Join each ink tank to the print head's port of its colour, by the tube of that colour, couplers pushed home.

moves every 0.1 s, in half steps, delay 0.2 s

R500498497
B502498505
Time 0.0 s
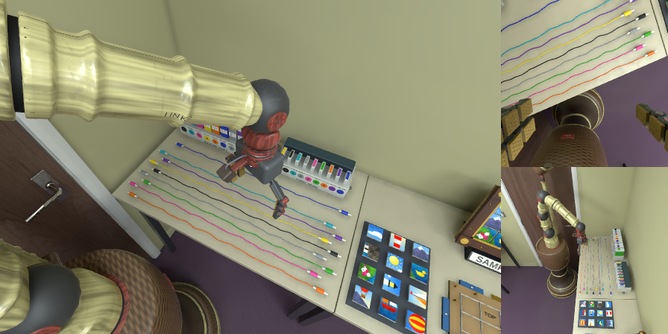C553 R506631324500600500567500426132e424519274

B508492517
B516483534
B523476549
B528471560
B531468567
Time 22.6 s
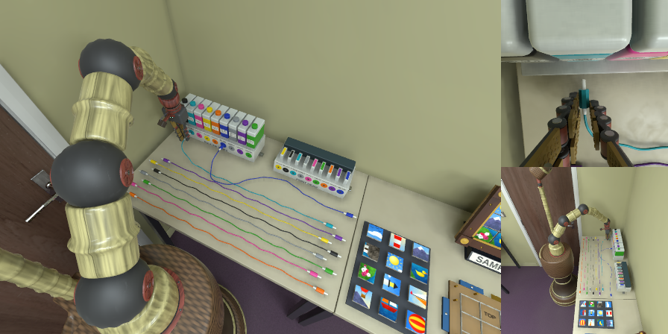C553 R427707444504600509590500457013e432569358

R505498506498502501500
R507496510
R508496512
R508498512502500499500
R512494519504500498500
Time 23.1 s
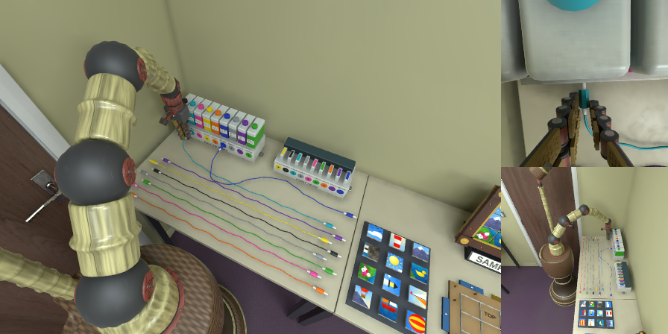C553 R429707447504600507590500456013e433571360

R516490526507500496500
R517488532510500497500
R519486537
R519484537510500497500
hold
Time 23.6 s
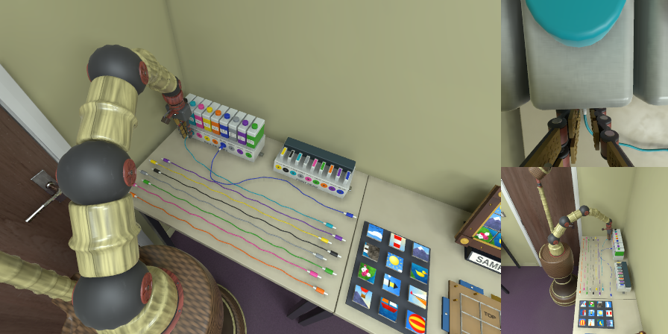C553 R430708450504600508590500457013e434574362

R512488523510502497500
R506490511506502499500
R501492502503502501500
R499494494
R499494494502502499500
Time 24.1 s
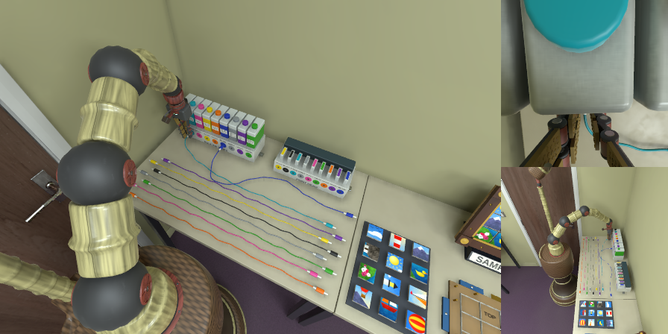C553 R430708450504600507590500457013e434573362

hold
hold
R501494493500502500511
hold
hold
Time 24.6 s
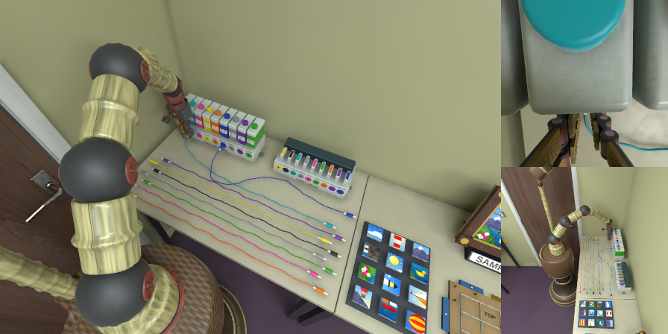C553 R430708450504600507590500456013e434572361

hold
hold
hold
hold
hold
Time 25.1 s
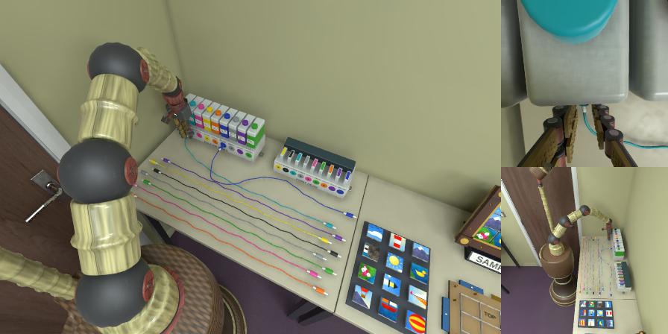C553 R429707449504600507590500456024e434572361

R501494497
R502474486
R508452471502502499500
R528444454502512499500
R551452442500520500500
